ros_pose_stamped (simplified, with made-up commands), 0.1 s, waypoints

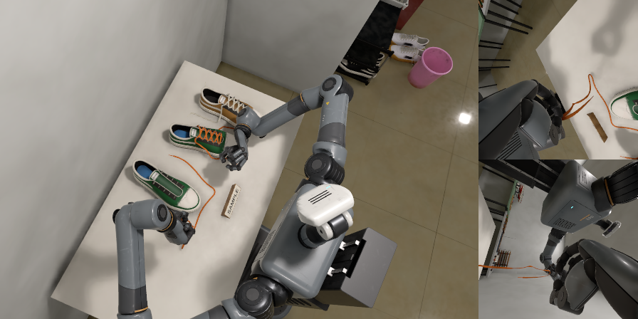R 383 -139 210, 37 93 -7, -79 35 50, 4, tips 17 32 108, 25 60 109, 6 44 75, -13 40 67. L 371 112 316, -12 -70 -70, 52 -65 56, 0, tips 17 -40 108, 24 -51 110, 6 -45 64, -14 -43 56. Base. Camera 238 274 1452, 8 -35 -93, -86 -50 11
right_pose: {position: {x: 0.3830, y: -0.1392, z: 0.2103}, orientation: {x: -0.239, y: 0.690, z: 0.519, w: 0.444}}
right_gripper: {position: 0.0036}
right_thumb: {thumb_x: 0.0174, thumb_y: 0.0321, thumb_z: 0.1075}
right_index: {index_x: 0.0252, index_y: 0.0604, index_z: 0.1089}
right_middle: {middle_x: 0.0056, middle_y: 0.0440, middle_z: 0.0751}
right_ring: {ring_x: -0.0131, ring_y: 0.0401, ring_z: 0.0668}
left_pose: {position: {x: 0.3715, y: 0.1116, z: 0.3157}, orientation: {x: 0.894, y: 0.230, z: -0.157, w: 0.351}}
left_gripper: {position: 0.0000}
left_thumb: {thumb_x: 0.0175, thumb_y: -0.0399, thumb_z: 0.1080}
left_index: {index_x: 0.0242, index_y: -0.0508, index_z: 0.1098}
left_middle: {middle_x: 0.0056, middle_y: -0.0447, middle_z: 0.0636}
left_ring: {ring_x: -0.0136, ring_y: -0.0431, ring_z: 0.0564}
base: {forward: 0.0000, left: 0.0000, turn_left: 0.000}

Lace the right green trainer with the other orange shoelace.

right_pose: {position: {x: 0.3900, y: -0.0251, z: 0.2011}, orientation: {x: -0.298, y: 0.669, z: 0.554, w: 0.396}}
right_gripper: {position: 0.0039}
right_thumb: {thumb_x: 0.0174, thumb_y: 0.0320, thumb_z: 0.1078}
right_index: {index_x: 0.0253, index_y: 0.0611, index_z: 0.1091}
right_middle: {middle_x: 0.0056, middle_y: 0.0441, middle_z: 0.0753}
right_ring: {ring_x: -0.0133, ring_y: 0.0407, ring_z: 0.0663}
left_pose: {position: {x: 0.3837, y: 0.0618, z: 0.2651}, orientation: {x: 0.898, y: -0.074, z: -0.123, w: 0.416}}
left_thumb: {thumb_x: 0.0183, thumb_y: -0.0472, thumb_z: 0.1046}
left_index: {index_x: 0.0233, index_y: -0.0435, index_z: 0.1051}
left_middle: {middle_x: 0.0056, middle_y: -0.0447, middle_z: 0.0635}
left_ring: {ring_x: -0.0134, ring_y: -0.0425, ring_z: 0.0560}
base: {forward: -0.0002, left: 0.0000, turn_left: -0.001}
